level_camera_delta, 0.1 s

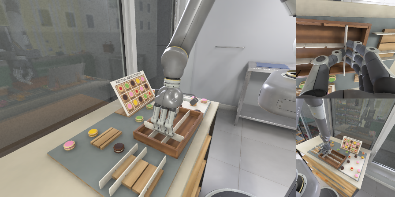R 68 349 484, -9 99 -12, -55 -15 -82, 0, tips 0 -11 175, 30 9 178, 0 9 177, -30 9 177. Base. Camera 414, 0 41 91, 100 1 0

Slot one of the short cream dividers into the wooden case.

R499513501500500499500t500519491i500490496m500491497r500489496 B500500500
